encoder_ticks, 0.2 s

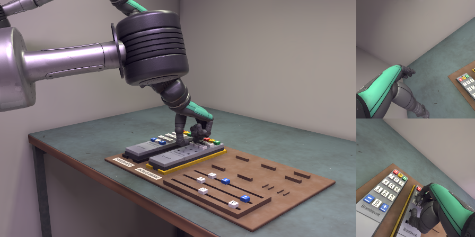R joints 111 33 -113 86 64 -54 70, 656 -120 38, 0 1 -100, 100 -4 0, 8, tips 18 30 107, 18 63 108, 7 44 71, -10 41 61, -21 38 56. L joints 116 24 -80 61 71 -80 37, 701 126 280, 0 0 -100, -100 0 0, 96, tips 15 12 123, 21 -106 124, 4 -106 125, -13 -107 122, -28 -104 102. Torso joints 181. Base. Camera -55 -800 378, 67 69 -26, 71 -70 -1
3314,2422,764,3030,2771,1434,2841,8,18,30,107,18,63,108,7,44,71,-10,41,61,-21,38,56,3364,2319,1136,2743,2860,1138,2470,96,15,12,123,21,-106,124,4,-106,125,-13,-107,122,-28,-104,102,181,0,0,2048

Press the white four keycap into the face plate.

3293,2416,760,3018,2756,1447,2848,8,18,30,107,18,64,108,6,44,74,-10,41,63,-21,39,57,3363,2315,1135,2735,2860,1139,2467,96,15,12,123,21,-106,124,4,-106,125,-13,-107,122,-28,-104,102,180,0,0,2048
